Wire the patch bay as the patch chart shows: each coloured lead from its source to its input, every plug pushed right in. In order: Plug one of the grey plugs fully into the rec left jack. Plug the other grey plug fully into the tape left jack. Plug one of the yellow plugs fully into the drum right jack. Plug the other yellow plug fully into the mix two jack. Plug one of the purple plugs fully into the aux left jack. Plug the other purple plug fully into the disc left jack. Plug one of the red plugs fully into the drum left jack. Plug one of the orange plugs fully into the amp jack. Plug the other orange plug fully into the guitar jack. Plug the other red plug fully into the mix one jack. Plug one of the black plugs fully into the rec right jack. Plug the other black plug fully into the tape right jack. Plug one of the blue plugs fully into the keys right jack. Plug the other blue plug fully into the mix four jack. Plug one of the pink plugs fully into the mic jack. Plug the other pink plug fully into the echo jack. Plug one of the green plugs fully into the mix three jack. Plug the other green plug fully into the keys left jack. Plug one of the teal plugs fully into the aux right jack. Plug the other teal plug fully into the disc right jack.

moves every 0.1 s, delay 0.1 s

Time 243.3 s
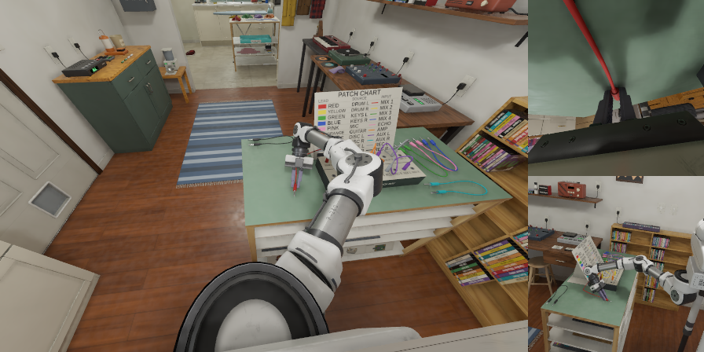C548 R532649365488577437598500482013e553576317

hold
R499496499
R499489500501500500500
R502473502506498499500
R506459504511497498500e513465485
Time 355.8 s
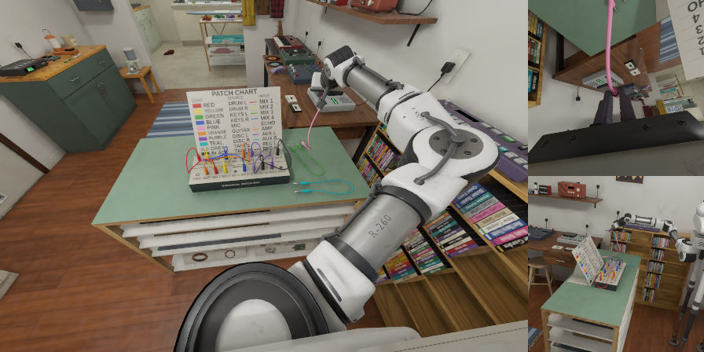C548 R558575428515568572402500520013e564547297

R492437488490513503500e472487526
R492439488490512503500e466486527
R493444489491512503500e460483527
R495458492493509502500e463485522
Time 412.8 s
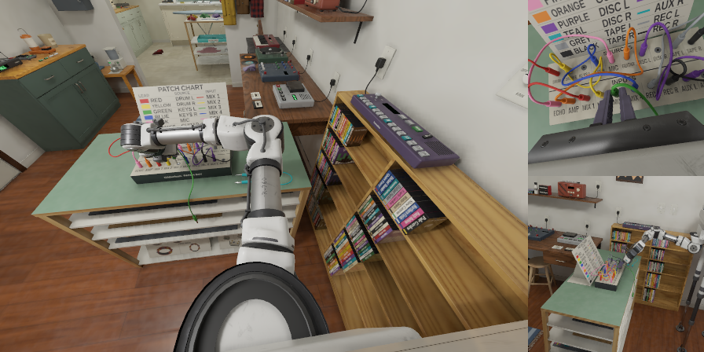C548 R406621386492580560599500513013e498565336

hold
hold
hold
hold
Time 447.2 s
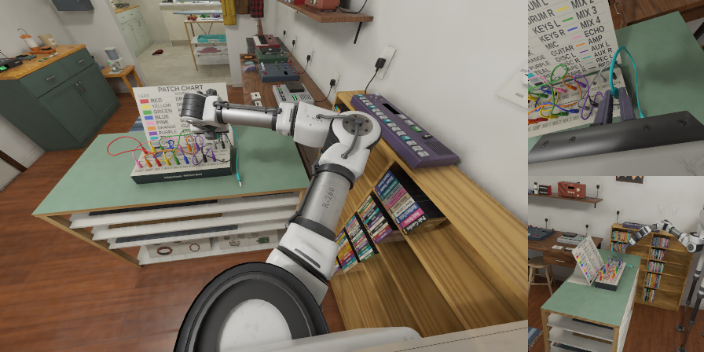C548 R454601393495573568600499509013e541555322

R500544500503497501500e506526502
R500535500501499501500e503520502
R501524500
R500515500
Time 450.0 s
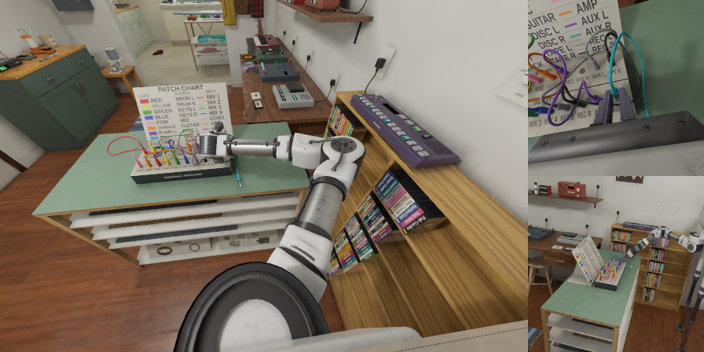C548 R454627395491572569599500513013e542571324

R500509500
R500511500
R500512500
R500514500
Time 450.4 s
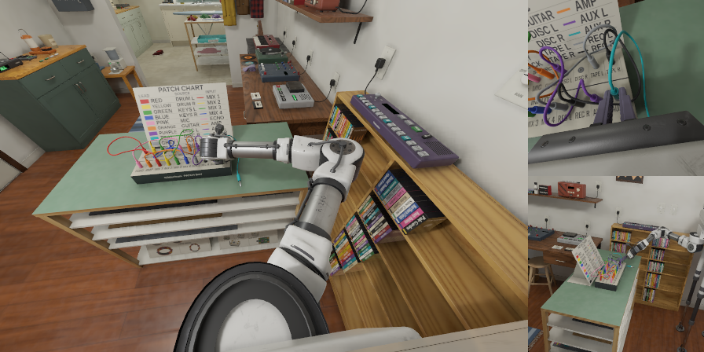C548 R453629395491571569599500513013e542573325

R500514500
R500511500
R500510500
hold
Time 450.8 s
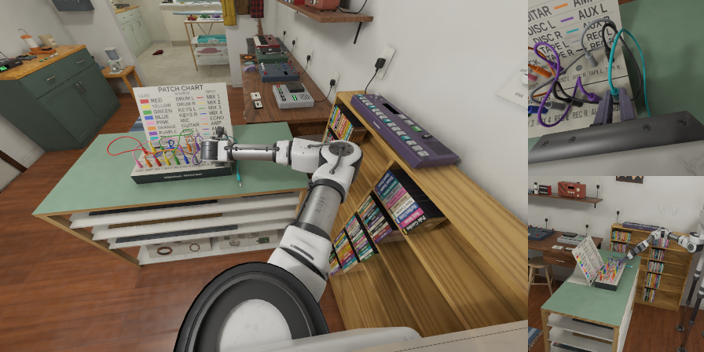C548 R453631395491571569599500513013e542574325

hold
R500504500499500499500
R500500500500500499510
R500500500500500500509
hold
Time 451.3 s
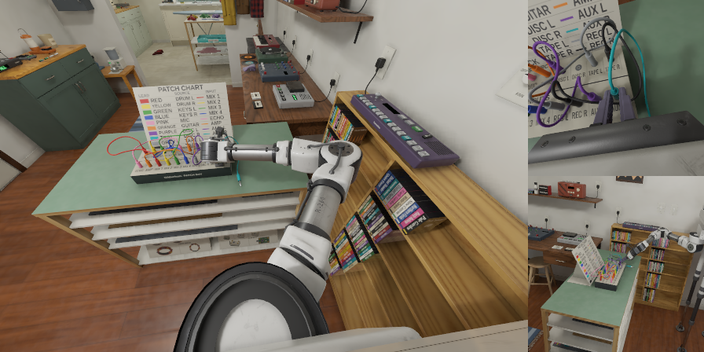C548 R454631395492571570599499513013e542574324

hold
hold
hold
R500499499
R500495496
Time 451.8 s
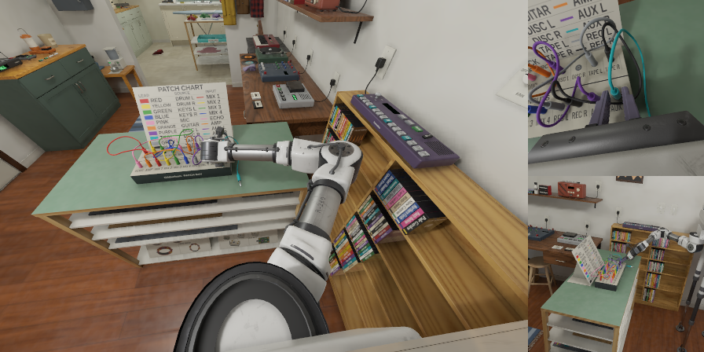C548 R454631395491571570599500513022e542574324

R501489492e502490498
R503478483e505482495
R505467474499501500509
R507457468494502499500
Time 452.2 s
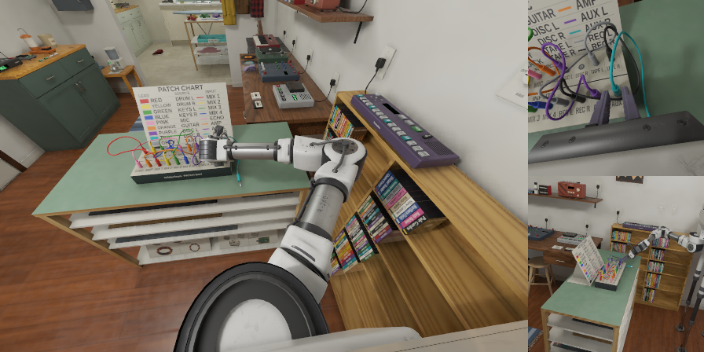C548 R454624389491571570599500512022e545568322

R509452465488504498500e506466490
R514453462481507498500e502464490
R518458458475510498500e503470490
R523467451471511499500e506480489
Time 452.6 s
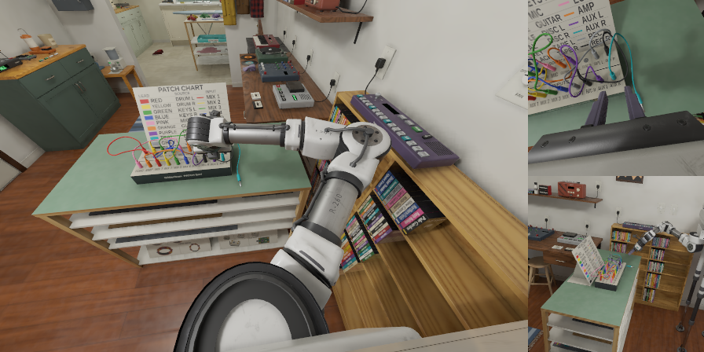C548 R459605374497584555600500505031e547555318

R526476446470511500500e510488488
R527485445471510501500e515497487
R525491447473510501500e517501487
R520496458479508501500
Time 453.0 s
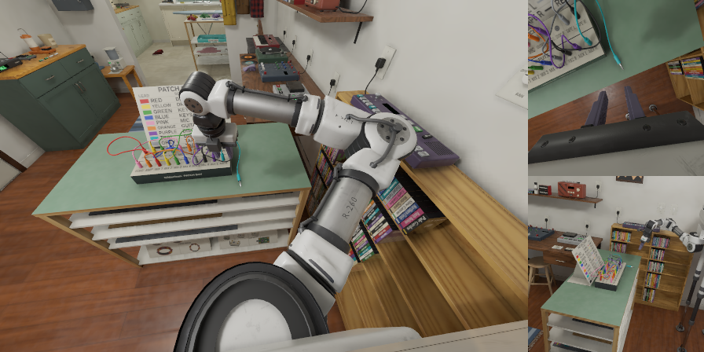C548 R468597355502598522600500492031e551552314

R514497472486505501500
R507499486492503501500
R502500495
hold
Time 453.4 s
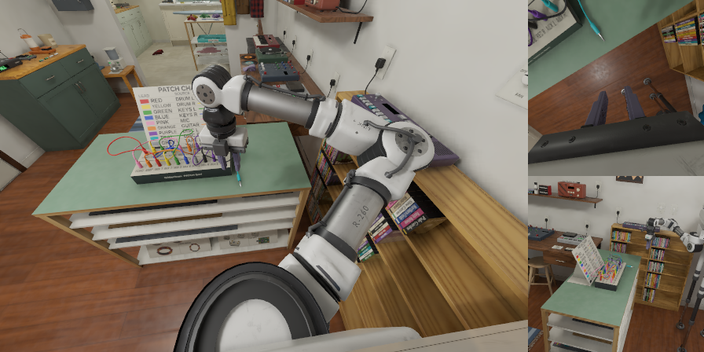C548 R474595342500600500599500484031e556554310

hold
B501500500
B510499500
B524499501
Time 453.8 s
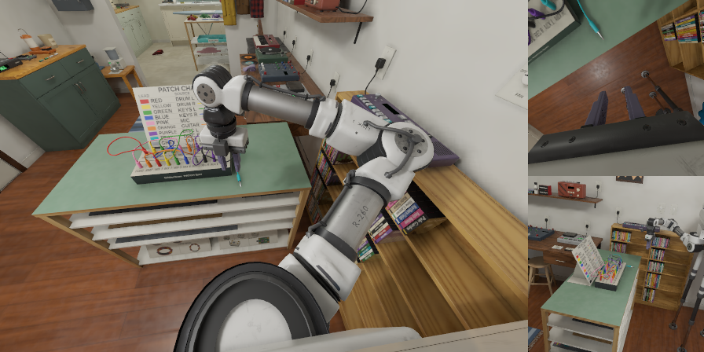C548 R474595342500600499599500483031e556554310

B539498501
B545498502
B541498501
B528499501
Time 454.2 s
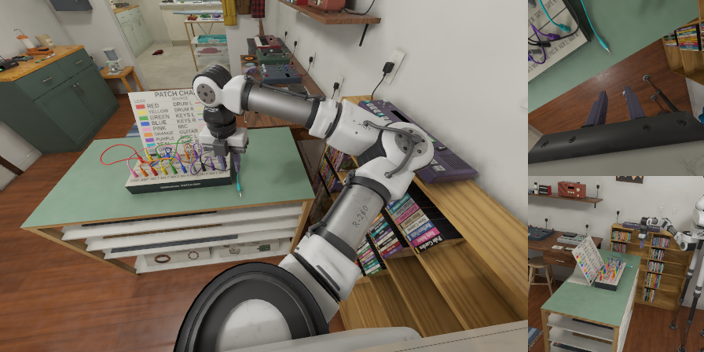C549 R474596341500600499599500483031e556554309

hold
hold
hold
hold
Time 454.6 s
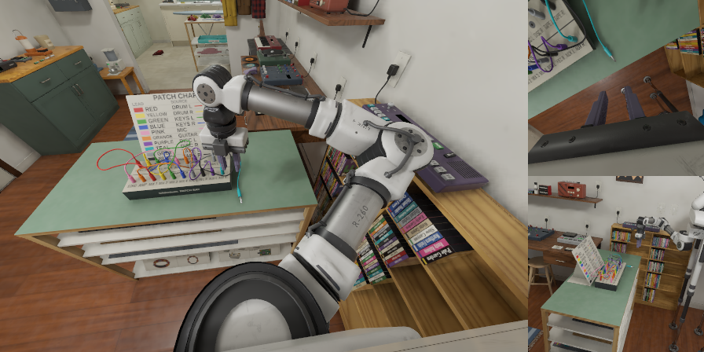C548 R474595342500600499599500483031e556554311

hold
hold
hold
R503501509498501500500
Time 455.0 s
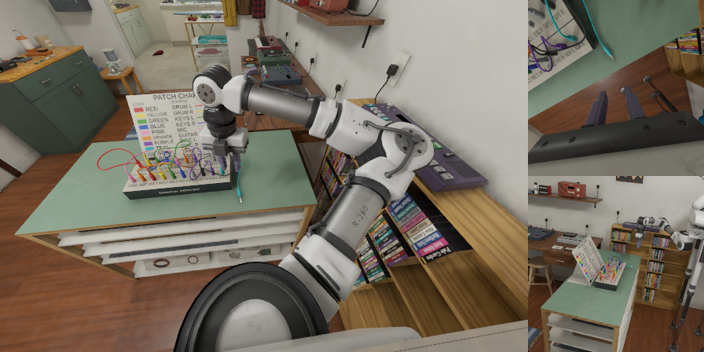C548 R474595342500600499599500483031e556554310

R506503521495503501500
R509508536490505502500e492499507
R510514546487506503500e486499512
R508527546483508504500e482516520
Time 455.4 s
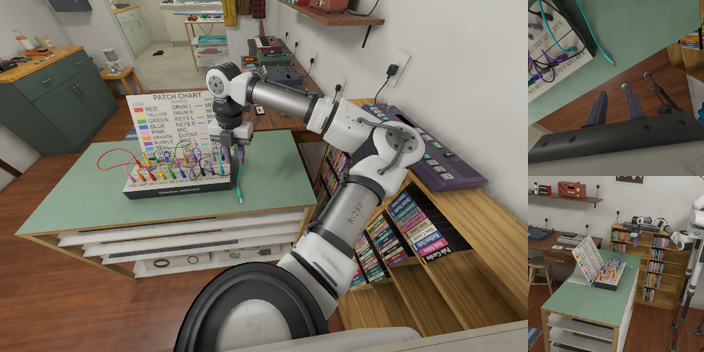C548 R477598353498599489598500478031e554555312

R504541537480509506500e481533524
R500553524477509508500e482542522
R499557512476508508500
R498554505476508509500
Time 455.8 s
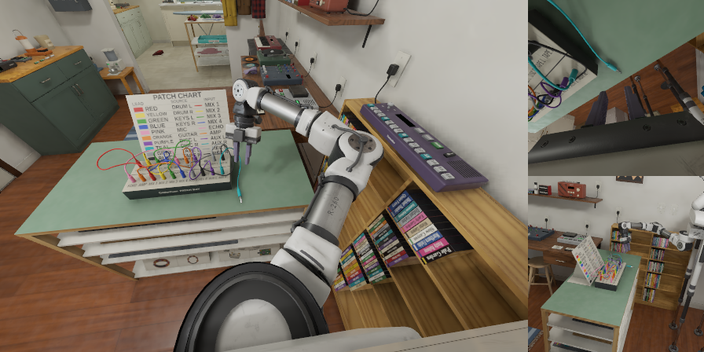C548 R478615366486591460594500466031e546565321

R497548502479508509500
R498537500485506506500
R499525499491503504500
R500512499
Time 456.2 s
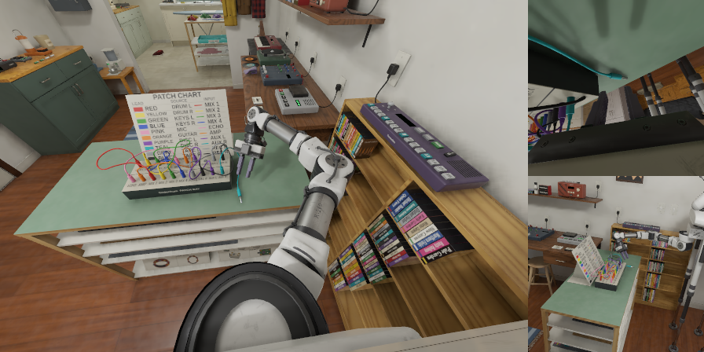C548 R478633367472574439590500457031e541584325

R500504500
hold
hold
R498503497500499500511
R496507493e501499500
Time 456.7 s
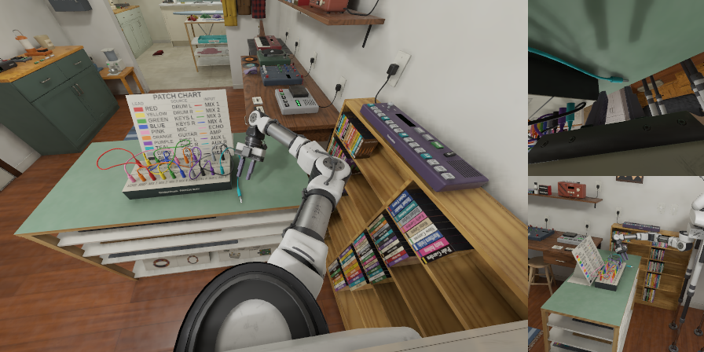C548 R477635367471573438590500457031e540587325

R494513488501498499500e503503498
R493516485502497499500e504507497
R492519484501496500500e503509497
R493519486
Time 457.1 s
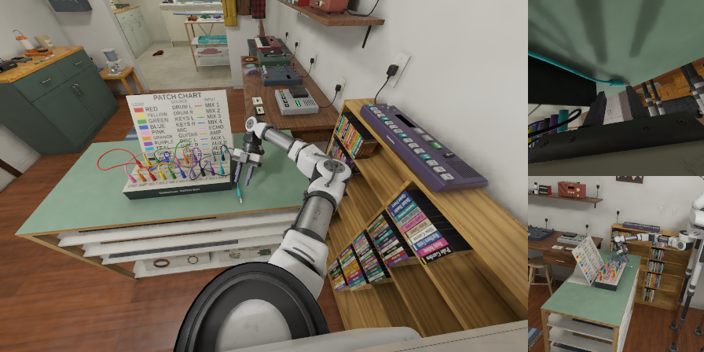C548 R475642361473574438592500460042e541590324

R495516490500499500500
R497512494
R499508496
hold
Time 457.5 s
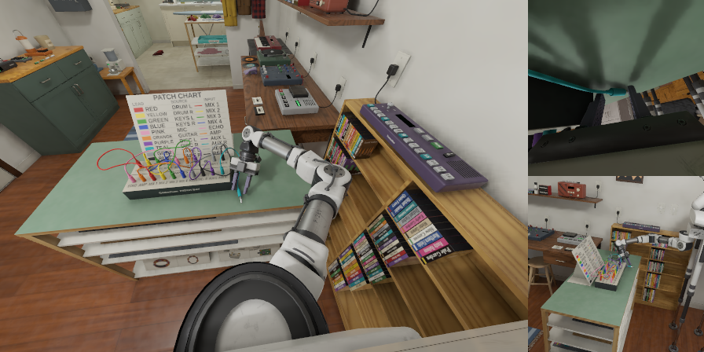C548 R473647358474574438593500462042e542592323

R500502500
R500501500500500500460
R500501500500500500460
hold
hold
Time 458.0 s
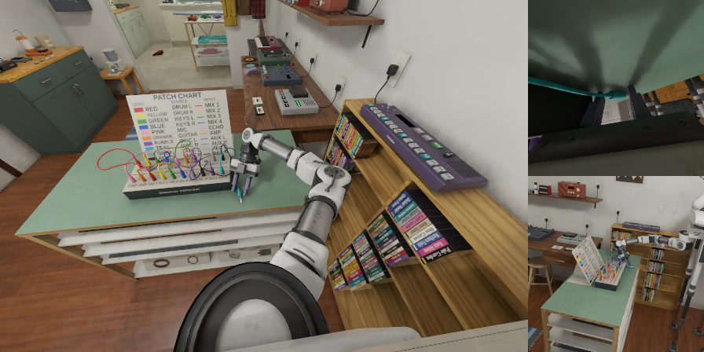C548 R473648357474574438593500462035e542593323

hold
hold
hold
hold
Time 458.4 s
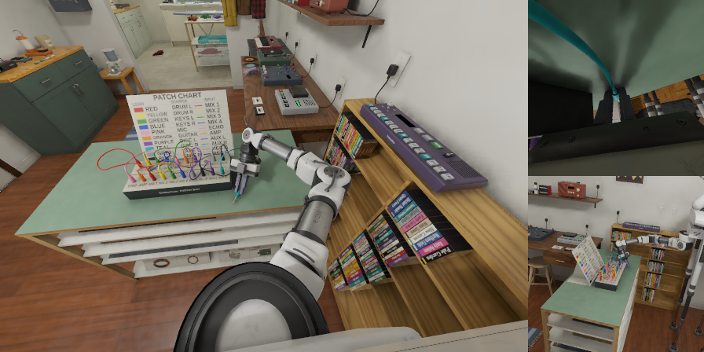C548 R473648357474574438593500462013e542593323

hold
hold
hold
hold
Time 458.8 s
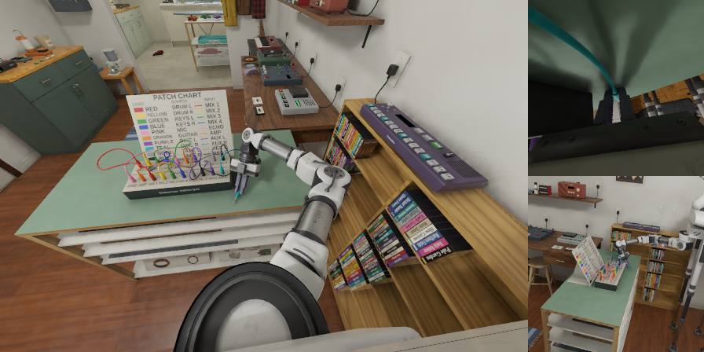C548 R473648357474574438592500462013e542593323

hold
hold
hold
R500496500
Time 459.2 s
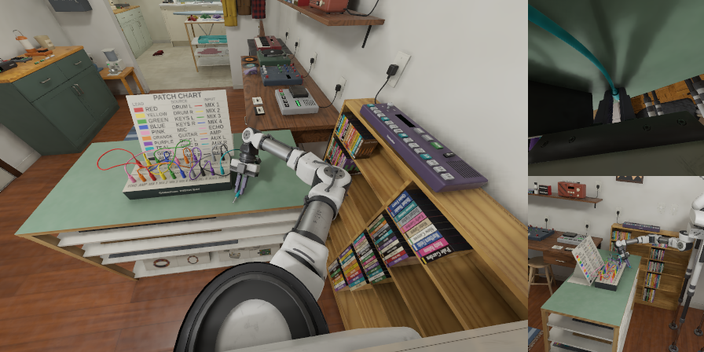C548 R473648357474574438592500462013e542593323

R500489500501499499500
R500474501505498498500
R501460501509497497500e507471500
R502448502514495495500e508458499
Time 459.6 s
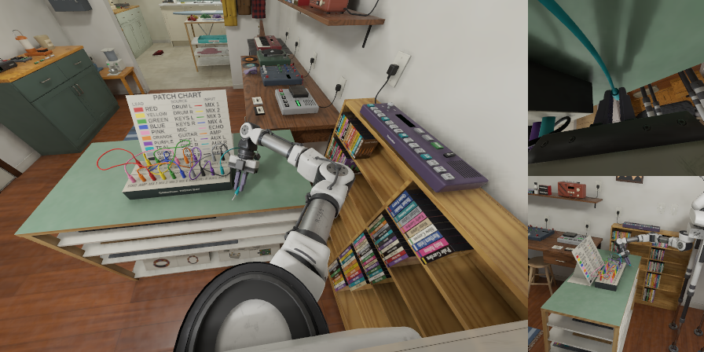C548 R473641357477577441593500464013e543590323

R500441504518494494500e507452497
R498437506521493493500e502448497
R496437509522492493500e498449496
R491438513523492494500e492451497
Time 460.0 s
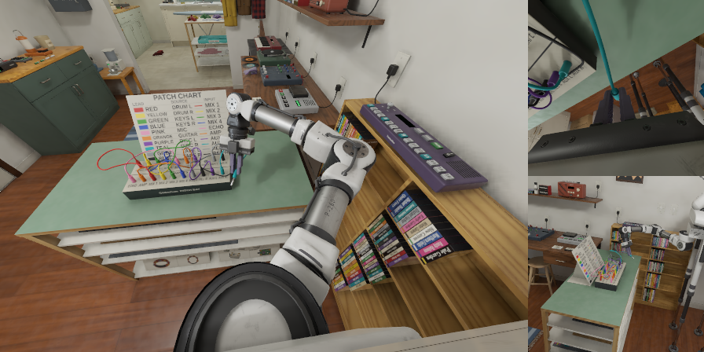C548 R473616359489592463596500473013e546570322

R484442518524492495500e487455498
R475453525525491496500e480462501
R467464531526491496500
R459481537527491497500
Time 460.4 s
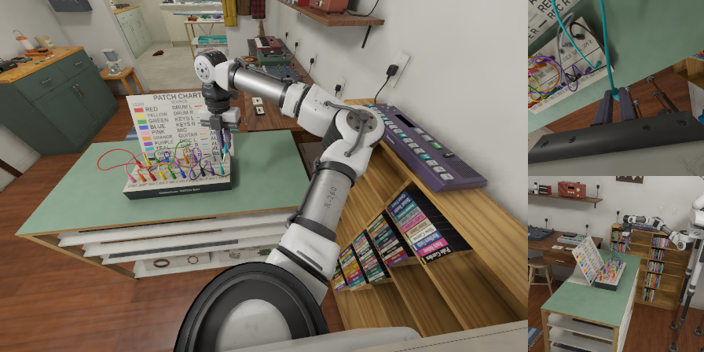C548 R465593368499600497599500485013e540552321

R455496539527490498500
R455512537528490499500e476497510
R457522534529491500500e482502508
R463531527528491501500e489508507
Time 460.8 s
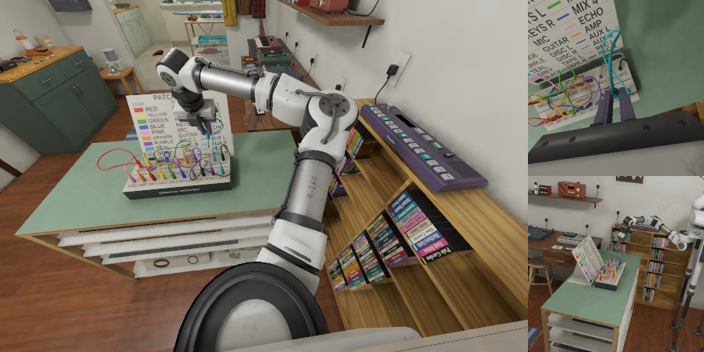C548 R446593384501593536600500499013e528547325

R470537520526491502500
R480540513521492502500
R487541507515494502500
R494539502508496502500e502520505
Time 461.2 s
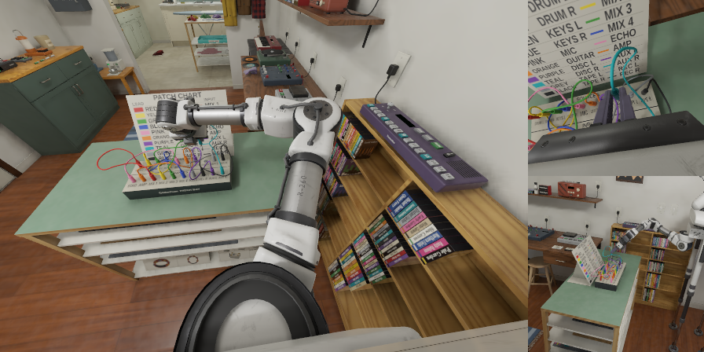C548 R435609392493575566599499511013e524554329

R498533500e501516504
R501523499e499511503
R501515500
R500508500500500500500
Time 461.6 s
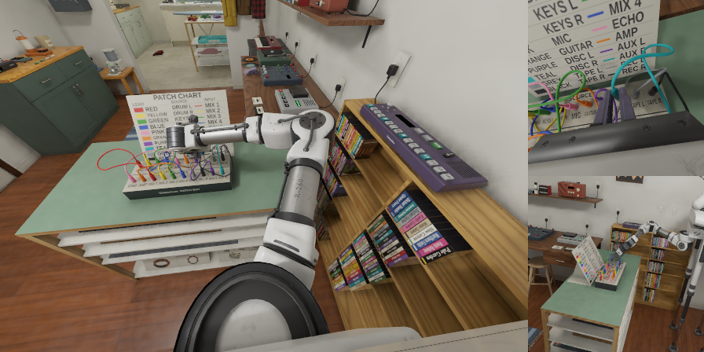C548 R434620392491573568599500513013e525559331

hold
hold
hold
hold
